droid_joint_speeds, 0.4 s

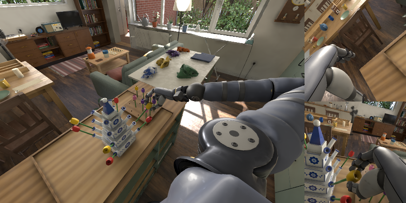R joints 75 115 -95 137 66 -10 46, 395 -338 303, 34 46 -82, 94 -8 34, 19, tips 15 29 124, 24 63 125, 6 64 125, -10 43 56, -22 42 51. L joints 81 58 -48 109 69 -98 41, 534 294 454, 0 0 -100, -100 0 0, 96, tips 15 12 123, 21 -106 124, 4 -106 125, -13 -107 122, -28 -104 102. Torso joints 825. Base. Head -46 43. Camera 108 -60 702, 51 -52 -68, -72 -70 0

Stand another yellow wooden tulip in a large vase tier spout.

[0.18, 0.00, -0.19, 0.01, -0.20, -0.02, 0.13, 0.95, 0.000, 0.000, 0.000, 0.000, 0.000, 0.000, 0.000, 0.000, 0.000, 0.000, 0.000, 0.000, 0.000, 0.000, 0.000, 0.00, 0.00, 0.00, 0.00, 0.00, -0.01, 0.00, 0.00, 0.000, 0.000, 0.000, 0.000, 0.000, 0.000, 0.000, 0.000, 0.000, 0.000, 0.000, 0.000, 0.000, 0.000, 0.000, 0.000, 0.000, 0.000, 0.000, 0.00, 0.00]
